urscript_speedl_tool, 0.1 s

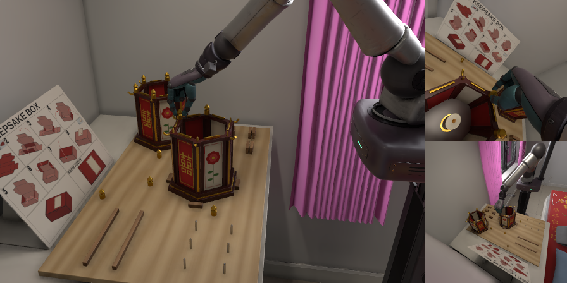R -95 469 1039, -11 99 1, -98 -11 16, 3, tips 14 35 124, 16 60 126, 7 45 64, -10 43 56, -22 41 51. Base. Camera 696, 0 48 88, 100 0 0

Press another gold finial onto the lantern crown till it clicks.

speedl(in_tool([0.000, 0.000, 0.000, 0.00, 0.00, 0.00]), a=5)
rq_move(222)
set_thumb([-0.003, -0.076, -0.007])
set_index([-0.004, 0.069, -0.008])
set_middle([0.000, 0.000, 0.021])
set_ring([0.001, -0.012, 0.022])
set_little([-0.004, -0.010, 0.011])
set_base([0.000, 0.000, 0.00])
